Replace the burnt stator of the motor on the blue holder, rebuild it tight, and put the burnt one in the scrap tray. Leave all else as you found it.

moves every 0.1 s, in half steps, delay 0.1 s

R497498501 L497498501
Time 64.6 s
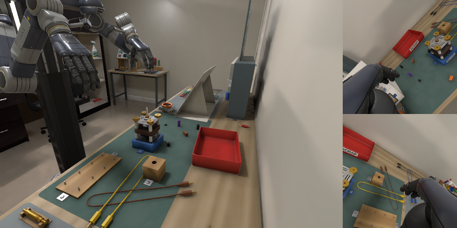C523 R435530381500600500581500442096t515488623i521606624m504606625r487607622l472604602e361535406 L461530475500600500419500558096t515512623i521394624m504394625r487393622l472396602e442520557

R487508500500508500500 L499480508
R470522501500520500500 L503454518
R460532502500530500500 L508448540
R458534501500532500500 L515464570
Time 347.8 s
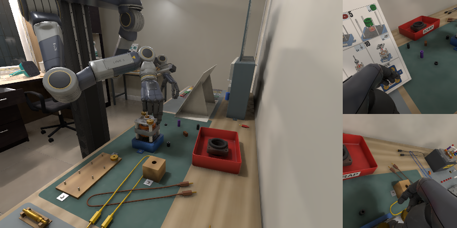C523 R487567400500600500529500404020t514524624i515575625m506543574r490540566l478539559e415534386 L495576504476591465418500557095t515508624i521399626m504398625r487398621l472400605e414541521

R505500535t501495501
R520500530t502495501
R532500517t505495501
R537498497t507498500
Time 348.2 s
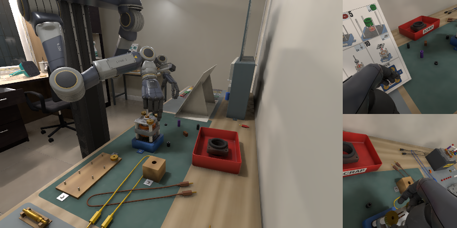C523 R489568407500600500530500404026t510518624i515575625m506543574r490540566l478539559e418535389 L495576504476591465418500557095t515508624i521399626m504398625r487398621l472400605e414541521

R528498478t507501500
R515498465t505505500
R493498462t502505500e485496482
R476498469t499505500e475502481
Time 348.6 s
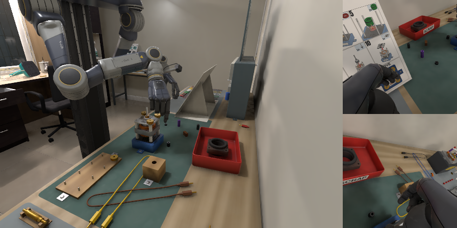C523 R494568403500600500529500404027t519516625i515575625m506543574r490540566l478539559e421533389 L495576505476590465418500557095t515508624i521399626m504398625r487398621l472400605e414541521

R464500486t496504500
R458500505t493502500
R467500523t492498500
R480502536t493494500
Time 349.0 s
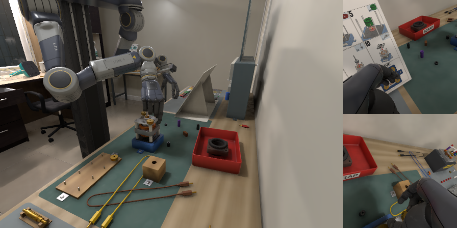C523 R488567400501600500529500404017t519527624i515575625m506543574r490540566l478539559e415534387 L495576504476591465418500557095t515508624i521399626m504398625r487398621l472400605e414541521

R502502540t495491501
R521500534t499490501
R532500517t502491501
R536500499t506495501
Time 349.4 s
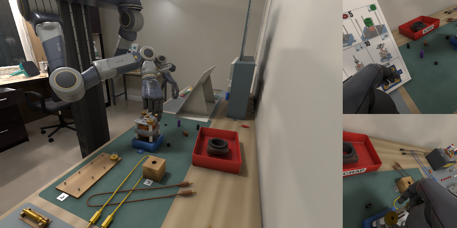C523 R489568407500600500529500404026t508518624i515575625m506543574r490540566l478539559e418535389 L494576505476591465418500557095t515508624i521399626m504398625r487398621l472400605e414541521

R530498480t507500500
R517498468t507504500
R493498462t504507500e485496481
R475498467t501509500
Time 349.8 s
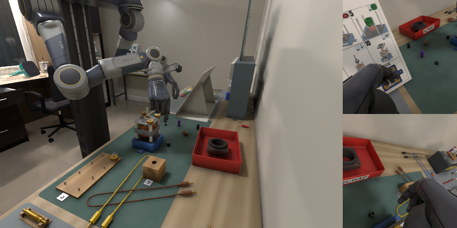C523 R494568403500600500529500404033t518511625i515575625m506543574r490540566l478539559e421533389 L495576505476590465418500557095t515508624i521399626m504398625r487398621l472400605e414541521

R463500484t496510499
R458500501t492509499
R462500519t489502500
R476502534t488496501
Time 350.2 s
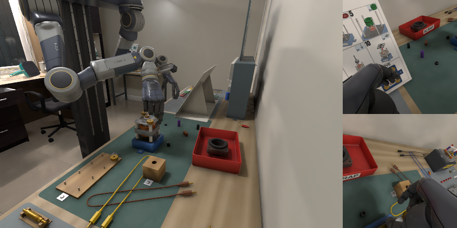C523 R488567400501600500528500404016t522528623i515575625m506543574r490540566l478539559e415534387 L495576504476590465418500557095t515508624i521399626m504398625r487398621l472400605e414541521

R500502540t489491501
R520500536t493488502
R534500519t499489501
R537500502t505491501
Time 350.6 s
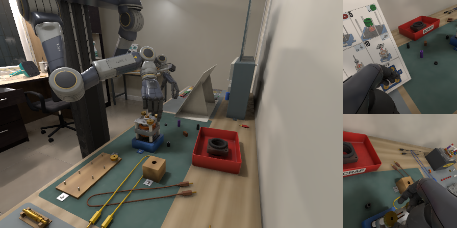C523 R489568407500600500529500404023t505521623i515575625m506543574r490540566l478539559e417535389 L494576504476591465418500557095t515508624i521399626m504398625r487398621l472400605e414541521

R530500480t509497501
R520498471t510503501
R514498488t508508501
R508498513t504513500e518490504
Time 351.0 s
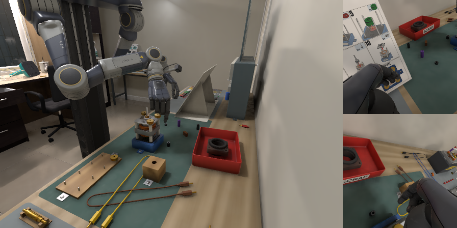C523 R495568404500600500529500404036t515508625i515575625m506543574r490540566l478539559e421533389 L495576505476590465418500557095t515508624i521399626m504398625r487398621l472400605e414541521

R486498531
R464496534t499504500
R461496523t498501500
R472496510
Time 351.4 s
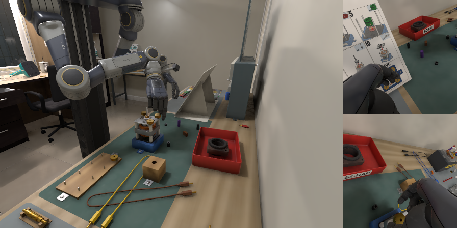C523 R491568410500600500529500404024t516520625i515575625m506543574r490540566l478539559e422533391 L495576505476590465418500557095t515508624i521399626m504398625r487398621l472400605e414541521

R485498501
hold
hold
hold
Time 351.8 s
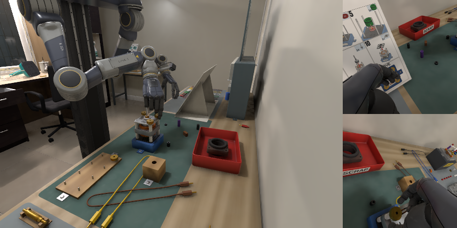C523 R488567410500600500529500404024t515520625i515575625m506543574r490540566l478539559e419535391 L495576504476590465418500557095t515508624i521399626m504398625r487398621l472400605e414541521

R497500501500460500500t500505500i500496500e473500474
R498500499500420500500i500495500
R496498499500404500500t500505500i500495500e424494442
R496498501500404500500t500505500i500495500
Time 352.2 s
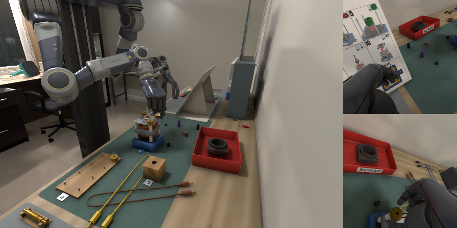C523 R489567410500600500563500422018t515524625i516571626m506543574r490540566l478539559e413535386 L495576505476590465418500557095t515508624i521399626m504398625r487398621l472400605e414541521

R497498501500404500500t500505500i500495500e432472436
R499500502501410498500t500505500i500495500
R497502501501446498500t500505500i500495500
R496502501503482499500t500500499i500494500
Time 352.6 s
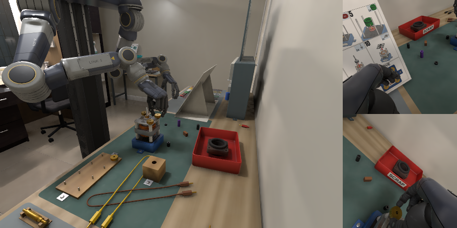C523 R488568410500600499597500478011t515528625i516566626m506543574r490540566l478539559e399529373 L495576504476590465418500557095t515508624i521399626m504398625r487398621l472400605e414541521

R497502501502496501500t500502499i500498499
Rt500506498i501494498r500500499
Rt500511498i501490497m500500497r500500497l500500498
R497500501500508500500t500513497i501488497l501500497
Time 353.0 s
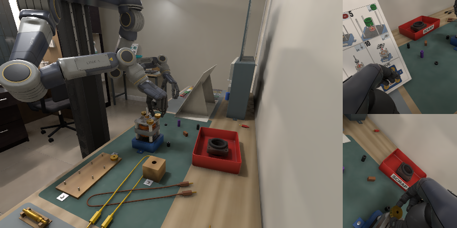C523 R488568410500600500598500481009t516530624i516565625m506543574r490540566l478539559e397528371 L495576504476591465418500557095t515508624i521399626m504398625r487398621l472400605e414541521

R497500501500536500500m500500497r500500497e518518523
R499500502500564500500i502488496m500500497r500500497l501501498
R500500500500580500500m500500497r500500497l501500498
R498500499498582499500t503511497m500500497r500500497l500500498e558522554
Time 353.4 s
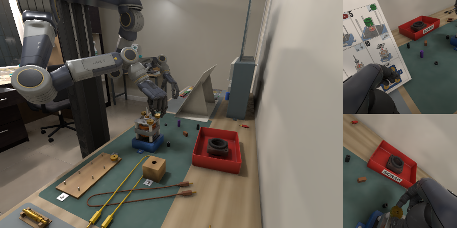C523 R488568410500600501583501444008t513531624i516564625m506543569r490540561l479540555e404534380 L495576505476591465418500557095t515508624i521399626m504398625r487398621l472400605e414541521

R498500499498582499500t504512497i501489497m500500497r500500497l500500498
R498500499500582500500e568504549
R498500499500582500500m500500497r500501498l500501498
R497500501497576501500
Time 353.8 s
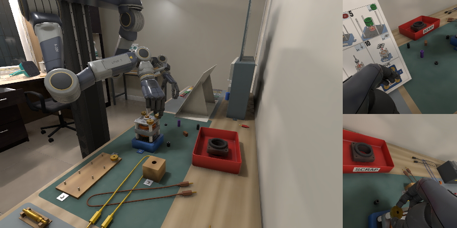C523 R488568410500600500542500409008t513530624i516563625m506543566r490540559l479540553e414536388 L495576505476591465418500557095t515508624i521399626m504398625r487398621l472400605e414541521

R496500501497548501500
R496500501500518500500t505512497m500501498r500501499l500501499
hold
hold
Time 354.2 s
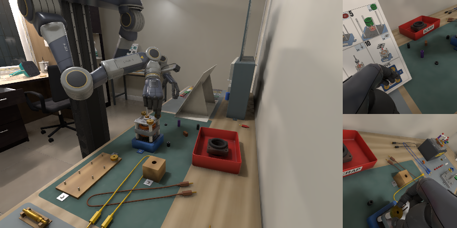C523 R488568410500600500513500401008t512531624i516564625m506544563r490541557l478542552e422535395 L495576505476590465418500557095t515508624i521399626m504398625r487398621l472400605e414541521

Rt505509498i501492498
R498500499500494500500t501503499i500497499
R498500499500468500500t500499500i500501500e480500477
R498500499500442500500t500498500i500502500
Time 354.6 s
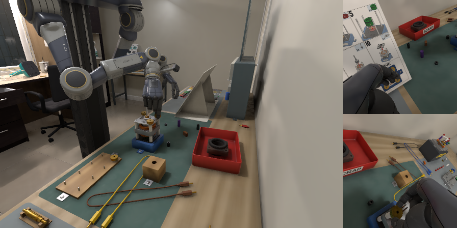C523 R488568410500600500518500402009t512530624i516564625m506544563r490541557l478542552e422535394 L495576505476590465418500557095t515508624i521399626m504398625r487398621l472400605e414541521

R496500499500428500500t500497500i500503500
R498498499501424498500t499496500i500504500e438500457
R497498501501426498500t501494500i500505500m500499505r500499504l501498503
R497498501500432500500t502496500i500503500m500500506l500499503e445488457
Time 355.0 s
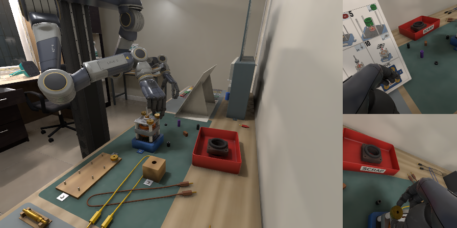C523 R488568410500600500566500425016t512526624i516568625m506544563r490541557l478542552e411536386 L495576505476590465418500557095t515508624i521399626m504398625r487398621l472400605e414541521

R497498501500456500500m500500506r499501505l500498506
Ri499500500m500500506r500500505
Rt501500500l501499504
Rm500499503r500499503
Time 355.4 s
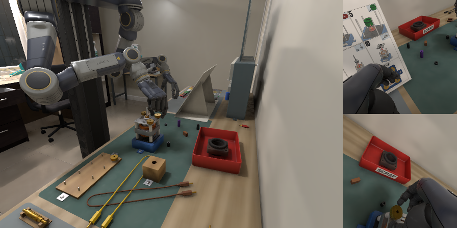C523 R488568410500600499583500445019t514523624i515571625m506544571r490541564l478539558e403534380 L495576504476591465418500557095t515508624i521399626m504398625r487398621l472400605e414541521

Rm500500502
hold
Rt500505500i500495500
hold
Rt500505500i500495500
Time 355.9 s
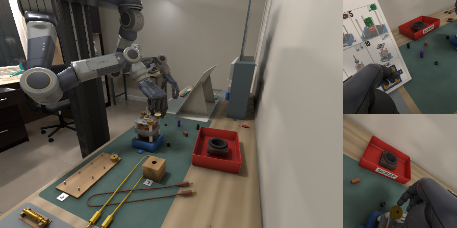C523 R488568410500600500583500445016t515525624i515569626m506543574r490540566l479539559e403534380 L495576504476591465418500557095t515508624i521399626m504398625r487398621l472400605e414541521

Rt500504500i500494500
Rt500504500
Rt500504500i500499500
Rt500504499i501493498
Rt501513496i502484495m500500498r500501498l500501498
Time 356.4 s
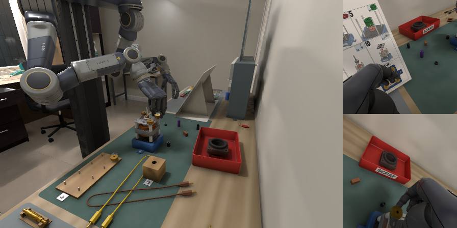C523 R488568410500600500583500444010t515530625i515565626m506543574r490540566l479539559e403534380 L495576505476591465418500557095t515508624i521399626m504398625r487398621l472400605e414541521

R498500499500516500500t502521492i504476491m500500497r500500497l500500497
R497500501500546500500t502523491i504475490m500500497r500500497
R497500501500568500500t503524491m500500497r500500497l501500498e554510541
R497498501500576500500m500500497r500500497l501501498
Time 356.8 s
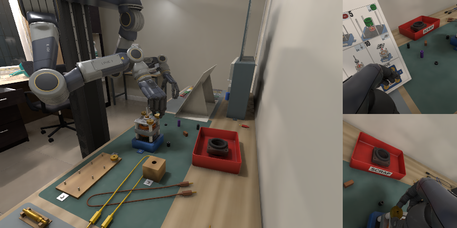C523 R488568410500600500569500427007t513531624i515563625m506544571r490540563l479539557e407535383 L495576504476591465418500557095t515508624i521399626m504398625r487398621l472400605e414541521

R496498499500576500500t507523492m500500497r500500497l501501498
R496498501500574500500m500500497r500500497l500500498
R496498501499558502500e547490530
R496498501499528502500t509524492m500500497r500501497l500500498
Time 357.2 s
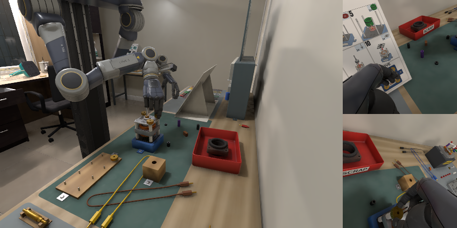C523 R489568410500600500521500402008t510531624i515563625m506544567r490540559l479540554e419536393 L495576505476591465418500557095t515508624i521399626m504398625r487398621l472400605e414541521

R496498501500508500500
Rt508524491m500500497l500501498
hold
Rt504513497i502488497m500500499
Rt499500500i500499500m500500501l500499501
